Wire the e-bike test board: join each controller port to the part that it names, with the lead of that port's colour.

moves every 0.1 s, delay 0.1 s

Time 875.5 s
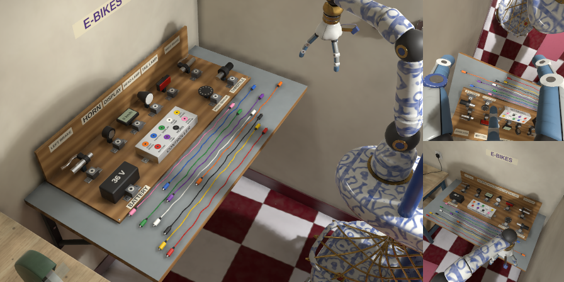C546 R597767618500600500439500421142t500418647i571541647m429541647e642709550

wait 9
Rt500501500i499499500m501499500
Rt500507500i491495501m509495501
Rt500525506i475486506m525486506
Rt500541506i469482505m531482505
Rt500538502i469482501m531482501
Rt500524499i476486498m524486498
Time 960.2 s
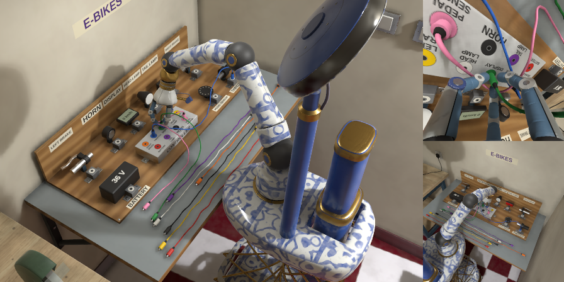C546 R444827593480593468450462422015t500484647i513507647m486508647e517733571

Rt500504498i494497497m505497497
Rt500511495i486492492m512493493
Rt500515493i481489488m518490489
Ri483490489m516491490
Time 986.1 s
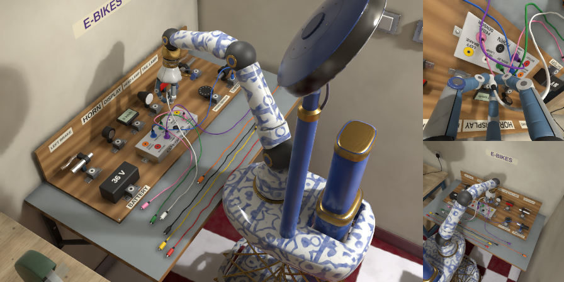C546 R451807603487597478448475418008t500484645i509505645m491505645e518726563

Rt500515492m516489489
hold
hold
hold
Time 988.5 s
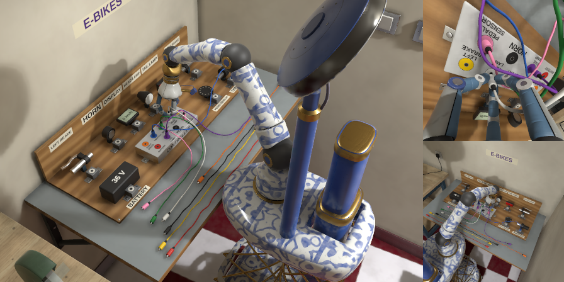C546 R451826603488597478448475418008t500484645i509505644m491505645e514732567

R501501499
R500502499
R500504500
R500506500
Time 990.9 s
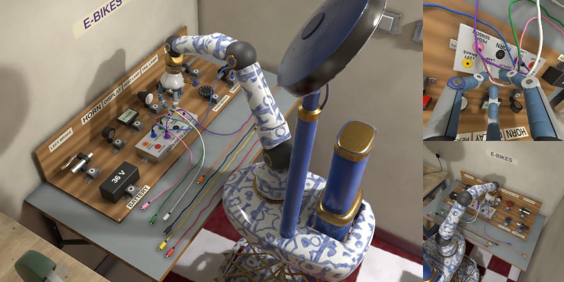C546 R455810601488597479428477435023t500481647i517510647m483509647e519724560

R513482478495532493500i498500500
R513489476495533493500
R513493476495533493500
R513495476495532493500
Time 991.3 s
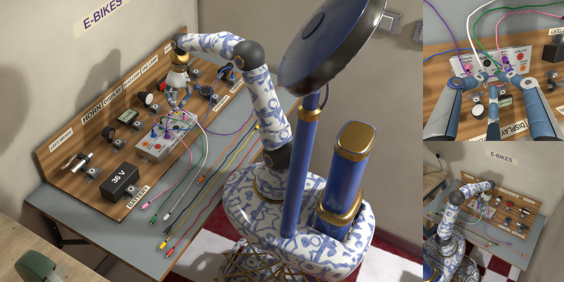C546 R461804591487597479404482478021t500481647i516510647m484509647e524717549

R512497477495532493500
R512498477495533492500
R511499477495533493500
R512500478495533493500
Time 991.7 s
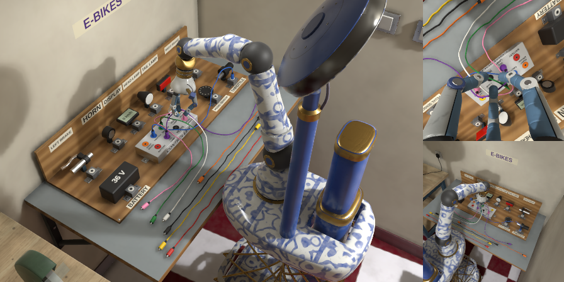C546 R466803580487597478404493527021t500481647i516510647m484509647e529713541

R512501478495532493500
R511502479495532493500
R511503478494533493500
R511504478494533493500
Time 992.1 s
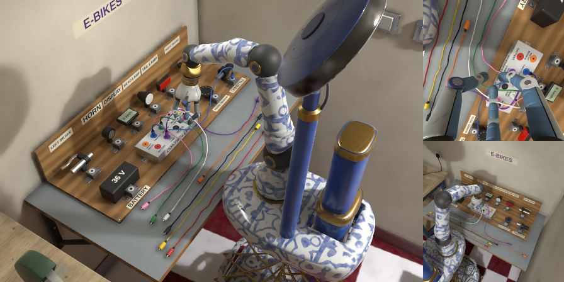C546 R471804571486597478428506569021t500481647i516510647m484509647e534710534

R512505478495533492500
R512505478495532492500
R511506478495532493500
R512508478495533493500
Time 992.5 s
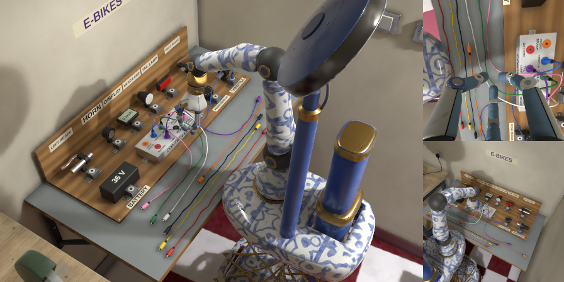C546 R476806561486596478471518594021t500481647i516510647m484509647e540708528

R512511477495533493500
R512512477494532493500
R512515476494532493500
R513519475495532493500
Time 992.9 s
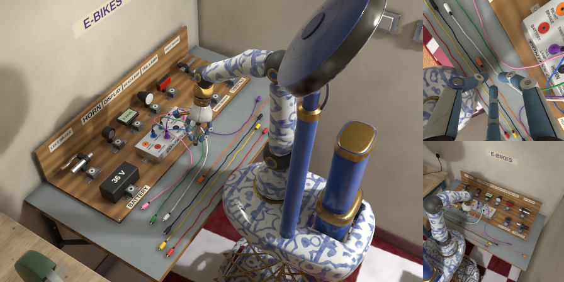C546 R481812551485596477520526595021t500481647i516510647m484509647e545708523

R513526474495529493500
R512532475496524494500
R508533482498514497500
R504528489499505499500
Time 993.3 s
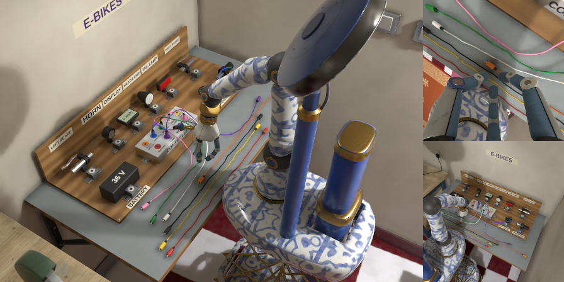C546 R486825541485596477553527580021t500481647i516510647m484509647e544708523

R502516496
hold
R500500500
hold
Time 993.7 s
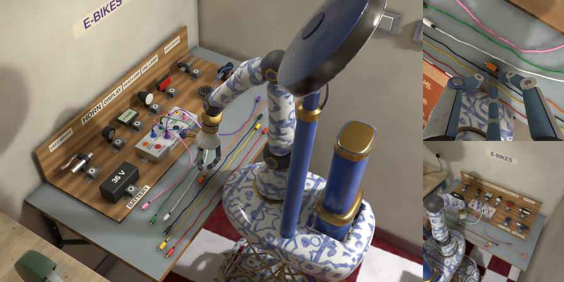C546 R486829540485596477554527580021t500481647i516510647m484509647e542708525

hold
R499500502 B499501500
R498500506 B496504500
R498499509 B493506500
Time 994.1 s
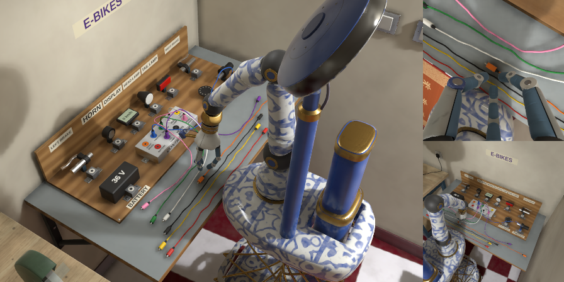C546 R486829540485596477553528580021t500481647i516510647m484509647e541708525

R497499510 B491507500
R497500511 B491507500
R497500510 B492507500
R497500508 B493506500
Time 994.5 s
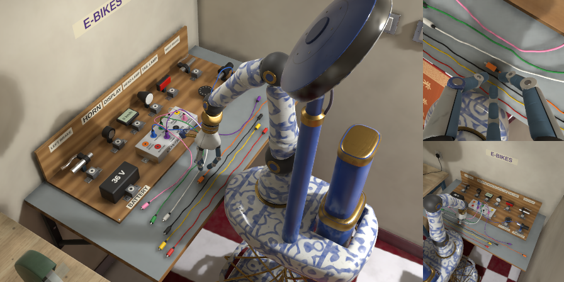C546 R486829540485596477553528580021t500481647i516510647m484509647e540708522

B495504500
R500500502
hold
hold
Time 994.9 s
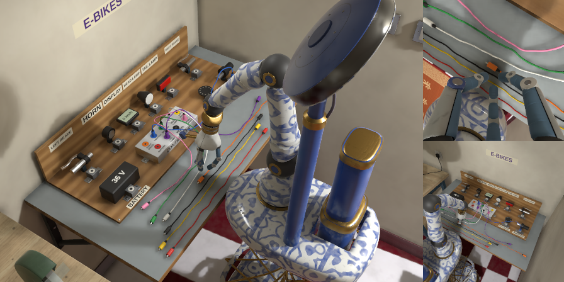C546 R486829540485596477553527580021t500481647i516510647m484509647e540709521

hold
R498506497
R496513495
R496518494500499500500
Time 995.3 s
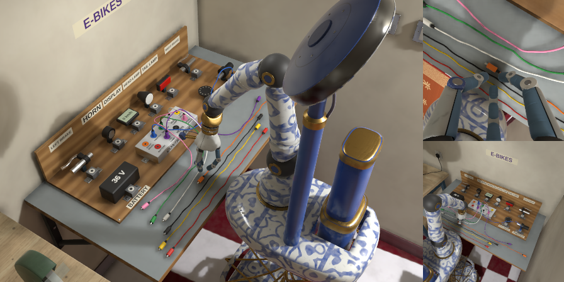C546 R485832539485596477553527580021t500481647i516510647m484509647e538709523

R497520495
R498518497
R499514499
R500510500
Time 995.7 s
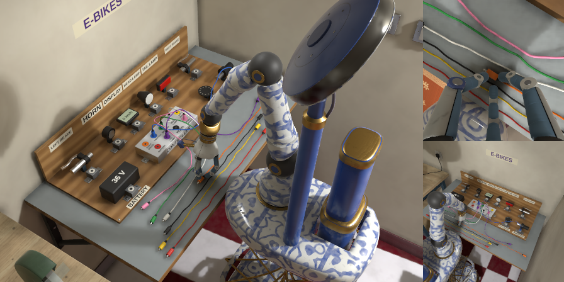C546 R484839537486596477553527580021t500481647i516510647m484509647e532711527

R500507500
R499504498
R498503496
R497503495
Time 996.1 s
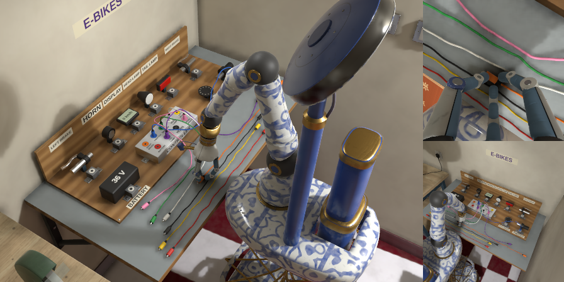C546 R484841536485596477553528580020t500483646i516510647m484509647e530712528

R497503495
hold
Rt500496502
Rt500495502
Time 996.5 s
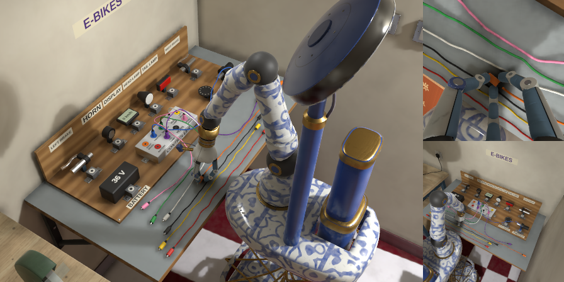C546 R483841535485596477553528580019t500484645i516510647m484509647e530712528

Rt500495502
Rt500495502
hold
hold
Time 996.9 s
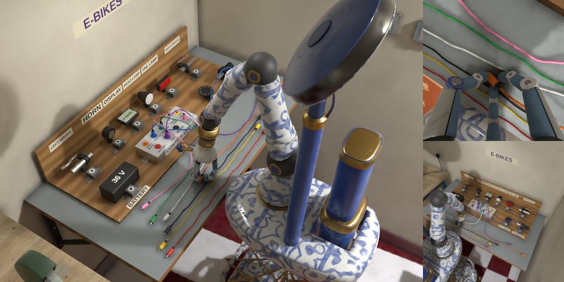C546 R483842535485596477553528580023t500479647i516510647m484509647e530712528

hold
R500501500t500501500i495497500m505497500
hold
R500500500i495497500m505497500
Rt500503499i498498499m502499499
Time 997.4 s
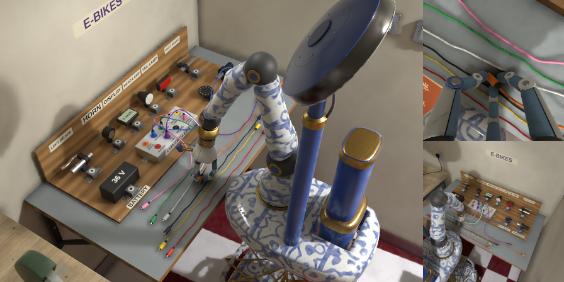C546 R483841535485596477553528580017t500479647i512508647m487507647e530712528

Rt500506497i494496496m506497496
Rt500508497i492495495m507496495
Rt500509497i491494494m508495495
R500499500t500509497i490494495m509495496
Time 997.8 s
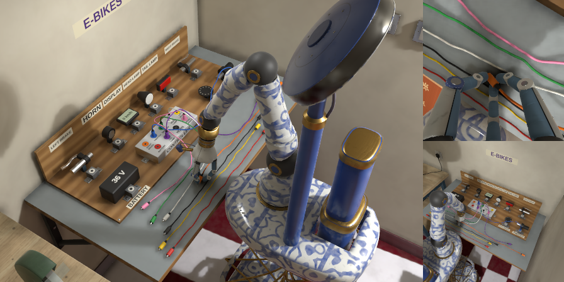C546 R483841535485596477553528580014t500481646i511507646m489506646e530712528

Rt500509496i490493494m510494495
Rt500509496i489493494m510494494
R500500500
Rt500509496i495494496m505494496
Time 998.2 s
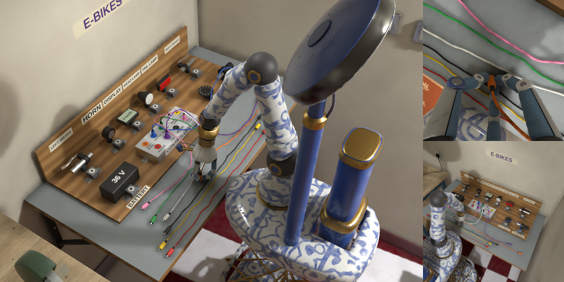C546 R483841535485596477553528580007t500482646i507505644m493506644e530712528

R500499500
R501497500
R500495500
R500494500t500510496i495494497m504493497
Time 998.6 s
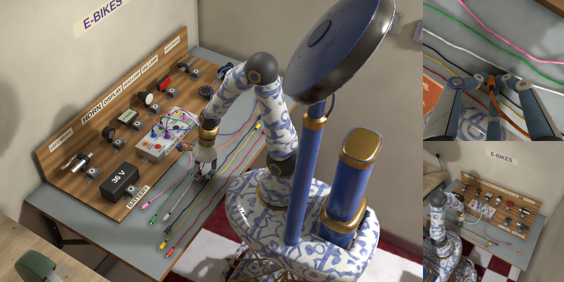C546 R483840535485596477553527580008t500482646i507505644m493506644e531711527

R500496500
R500498500
hold
hold
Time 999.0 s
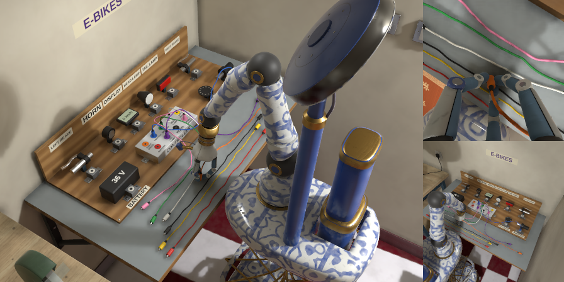C546 R483839535485596477553527580008t500482646i507505645m492505645e532711526

R500486502
R500471505t500515492i491490492m510489492
R498458509501500499500t500517491i488488490m513487490
R493452513502500498500
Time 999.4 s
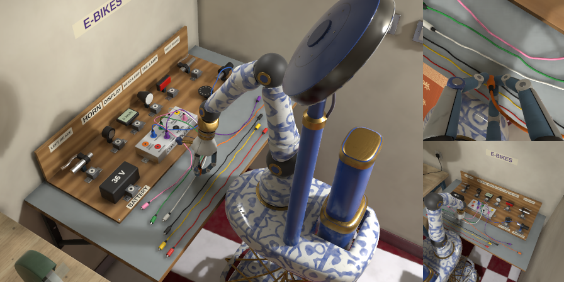C546 R483828537486596477553527581007t500483646i506505644m493505644e539709521

R485451518505499497500t500518491m512487490
R478455521507500495500
R469462523509500493500
R461469524511500493500
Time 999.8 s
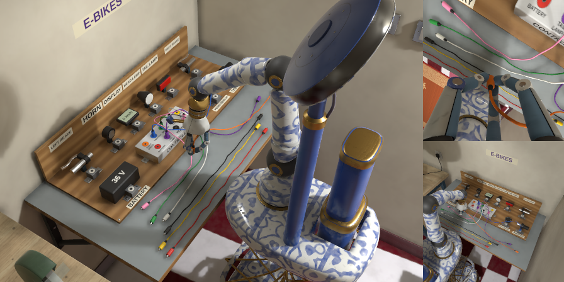C546 R474809546492599487554515583006t500482646i506504644m493504644e541708519

R454478523511500493500i489489492m511487491
R451486521511500493500
R448495520512500493500
R447502519512499493500
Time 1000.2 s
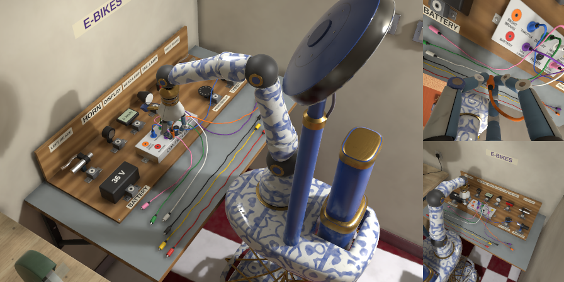C546 R454802556504600503554495584006t500482646i506504644m493504644e524713526

R449511520511499494500
R453520522510500495500t500518490i491489492m510487491
R462531522509500496500
R472539520506499497500
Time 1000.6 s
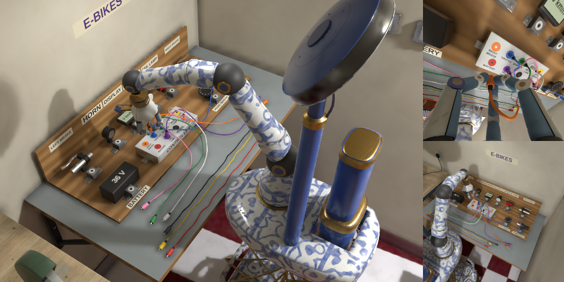C546 R435810566513598517553478582006t500482646i506504644m493504644e502726531

R484538514504499499500
R494530508
R499517502
R500506501500500501500
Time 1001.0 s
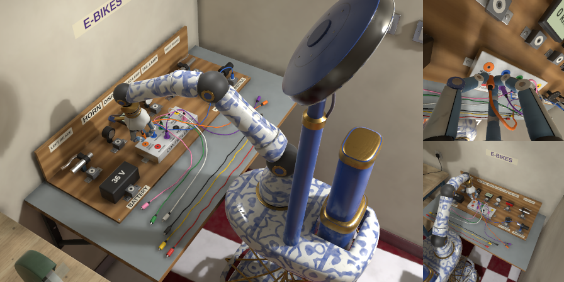C546 R431822570514597521552475582006t500482646i506504644m493504644e495733533

R500501500t500519489i492489493
hold
R500501500499500501500
R500503502495500503500
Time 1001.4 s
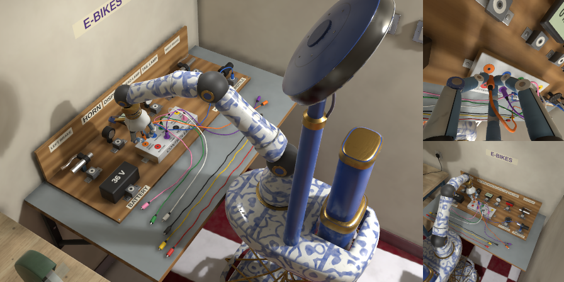C546 R431823570513597520552476582006t500482646i506504644m493504644e495733534

R501506504490500506500i493489494m509486492
R502509505488500507500
R501509505488500507500
R500507502492500504500
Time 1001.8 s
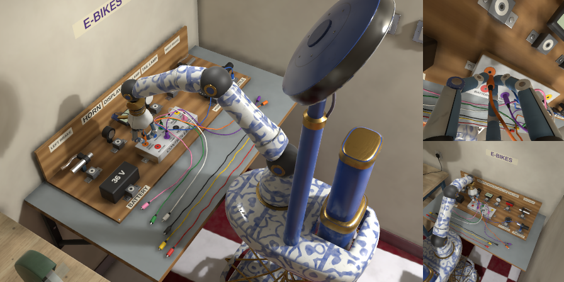C546 R431826572504600505554494584007t500482646i507504644m493504644e498732540

R500506501
R500506499
R500506500
hold
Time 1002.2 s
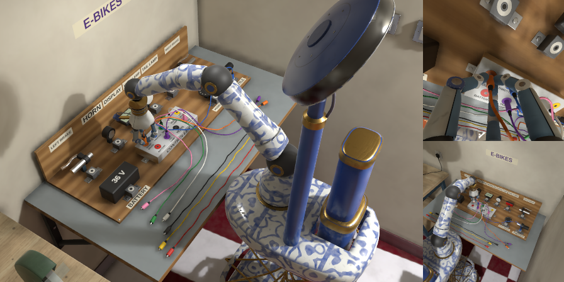C546 R431828572503600502554497584007t500482646i507504644m493504644e498733542

hold
Rt500520489i494489494m508486491
hold
R501502500t500526484i491487492m511484489
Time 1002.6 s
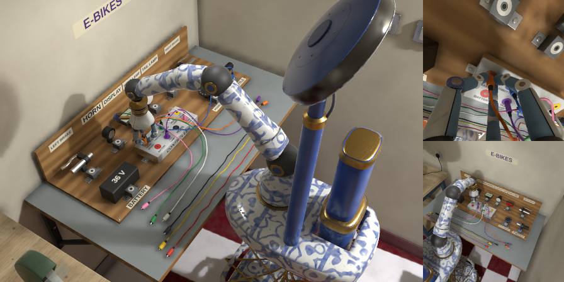C546 R431829572503600502554497584007t500482646i507504644m493504644e498733542

R501505500t500529481i486485488m516482485
R501509501t500528482i485484487m517482484
R501512501t500527483
R501513501
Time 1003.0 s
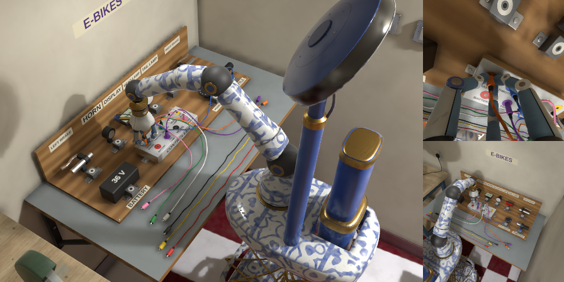C546 R431830571503600502554497584006t500483645i506504644m493504644e498733542

R501511501t500523488i476486480m524486480
hold
R501511502
R501511502
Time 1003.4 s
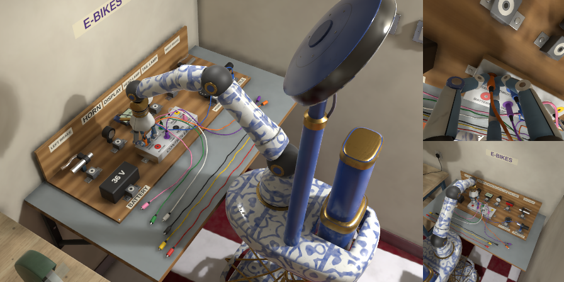C546 R431830571502600501554498584005t500484644i505506644m495506644e498734542

hold
R501510502t500517492i482488486m518487486
R500505501t500506498i493495496m507495496
R500500500t500499500i499500500m500501500
R500499499i500501500
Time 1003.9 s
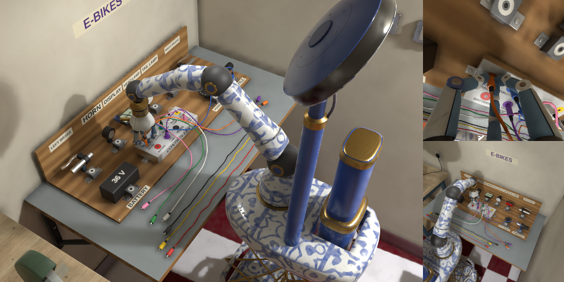C546 R431830571502600501554498584007t500483645i506506644m494507644e498734542

R500497499i499500499
R501484500i499499499m501499499
R504469501
R513457504500497500500
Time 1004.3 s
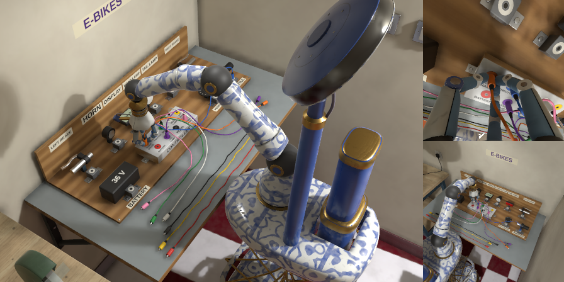C546 R431826571503600502554497584010t500482645i507507645m493508644e500731540

R523453509500491499500i502501500m498500500e527479499
R533460513501481498500t500499501i506502501m494502501
R540472515501472497500t500499502i507503502m493502502
R542482515501468497500t500500502i507502502m492502503
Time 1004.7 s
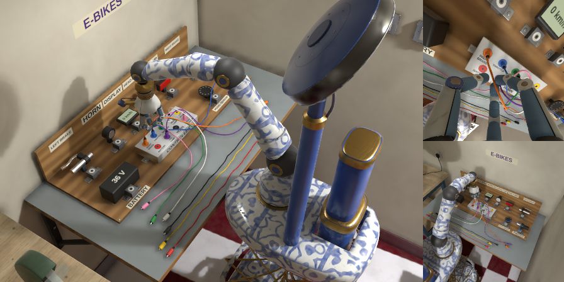C546 R442808575503600504535495593014t500482645i511508645m489508645e513722539

R541489515501468496500i505502501m494502502
R539493514500467496500i502500500m497501500
R536495514500467496500m500500499
R535497514500467495500t500499500m501500500
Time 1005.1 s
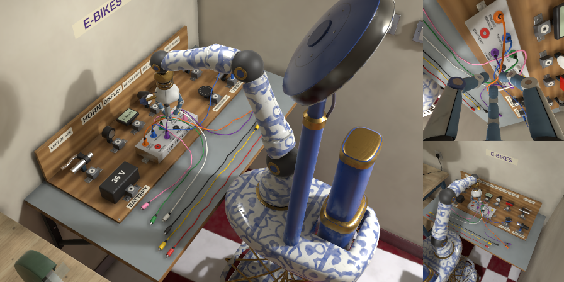C546 R459803582505600506487494599021t500482647i516509646m483510647e525716537

R534498513500467495500
R533499512500468495500
R533500512500468495500
R532501512500467494500
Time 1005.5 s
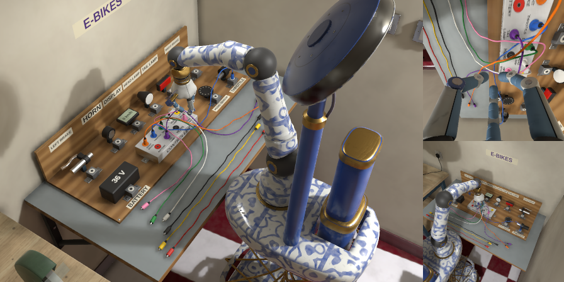C546 R474803587507599510442496581021t500481647i516509646m484510647e533712535

R531501512500467494500
R532501512499468494500
R532502512499468494500
R532503512499467493500
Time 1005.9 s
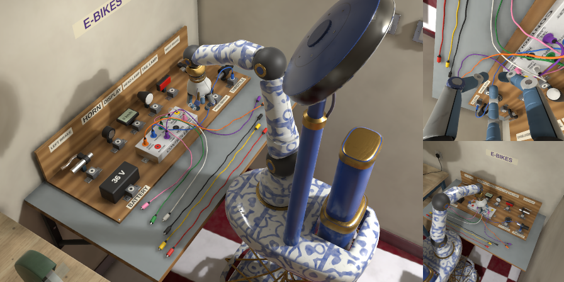C546 R488803592509599513410502544021t500481647i516509646m484510647e538711532

R532504512499467493500
R532505512499468493500
R533506512499468493500
R534506512499468492500
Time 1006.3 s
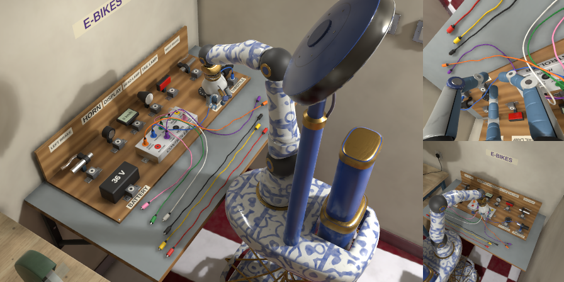C546 R502805598511598516401512497021t500481647i516509646m484510647e542710529

R535507513498468492500
R536510514498468492500
R538512514498468492500
R540515515498468492500
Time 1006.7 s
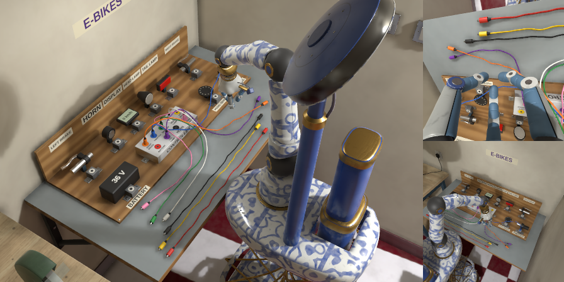C546 R518809604513597519415521451021t500481647i516509646m484510647e545709529

R542520516498469492500
R543527516499476493500
R541533515499484495500
R528532511500492497500
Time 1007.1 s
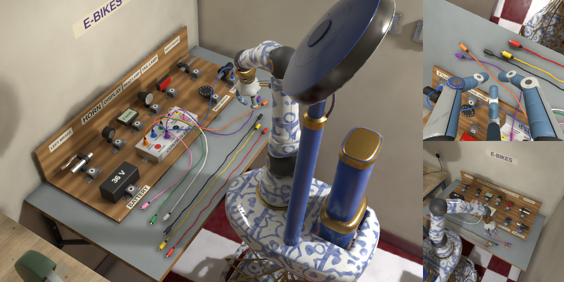C546 R536819610514597522443526422021t500481647i516509646m484510647e547711535

R514528507e504506521
R505516502e503504513
hold
hold
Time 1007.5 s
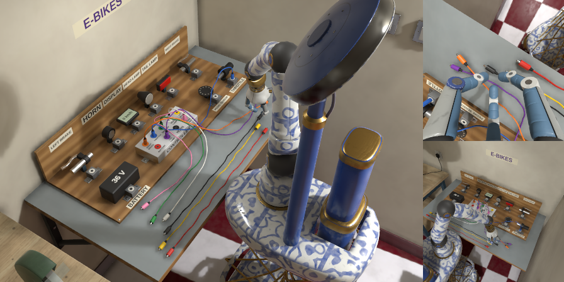C546 R542829613515596522447527419021t500481647i516509646m484510647e548712541

R499500500
R500501501
R500507504
R500513507
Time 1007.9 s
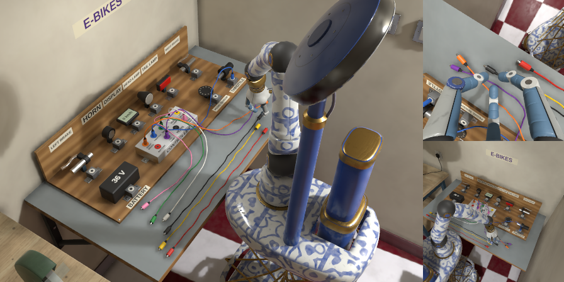C546 R542829613515596522447527420021t500481647i516509646m484510647e548713542

R499518509500499500500
R500520507
R499518504
R499515502500499500500
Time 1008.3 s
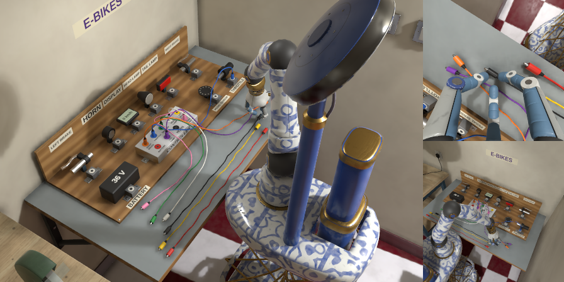C546 R542837616515596522448527419021t500481647i516509646m484510647e547716550

R500511501
R501508501
R501504502
R502502503
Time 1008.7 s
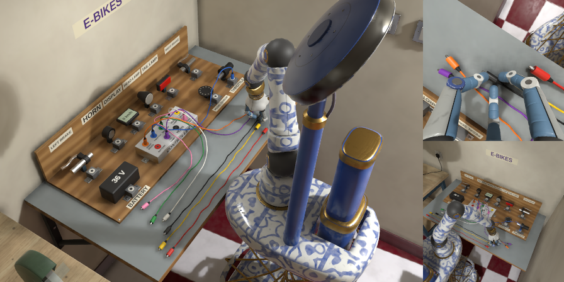C546 R542841617515596522448527419021t500482646i516509646m484510647e546718553

R503502504
R503502504
R502502502
hold
